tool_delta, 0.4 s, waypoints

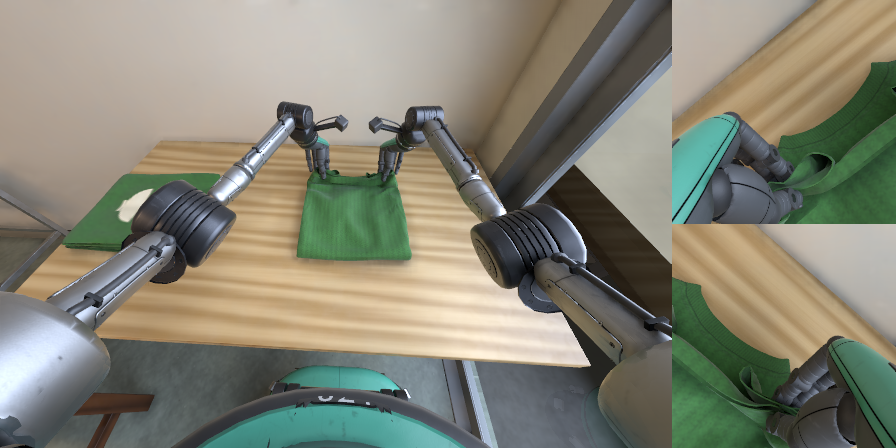R 142 454 547, -11 97 -21, -13 20 97, 0, tips 15 36 125, 21 51 126, 3 50 127, -12 47 122, -27 49 109. L -39 453 558, 9 97 -22, -20 -20 -96, 0, tips 15 -36 125, 21 -51 126, 4 -52 126, -12 -48 122, -28 -49 109. Base. Head 3 46. Camera 1307, 0 79 62, 100 1 0

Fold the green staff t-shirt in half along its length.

R499503507500500500500t506543475i498475487m503484491r500500500l500500500 L499497506500500500499t507455474i497526486m502513493r500501499l500499500
